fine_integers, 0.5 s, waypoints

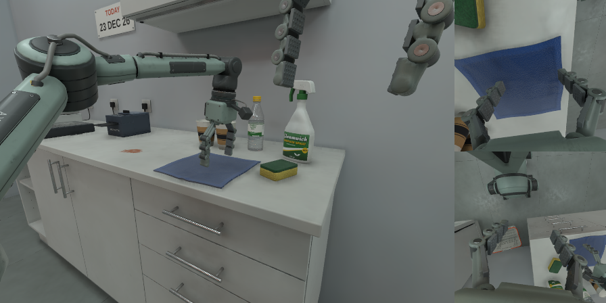R 374 74 245, -8 10 -99, 30 95 7, 92. L 633 378 49, 0 12 -99, -100 -1 0, 109. Camera 148 48 232, 82 50 -26, 52 -85 0
37389,7376,24454,-4569,-30069,-1357,9160,63330,37782,4940,-21700,21442,1346,10898

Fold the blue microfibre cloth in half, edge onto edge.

45169,17557,17296,-11828,-26015,-3669,6109,59016,47836,7280,-22117,22007,326,3432
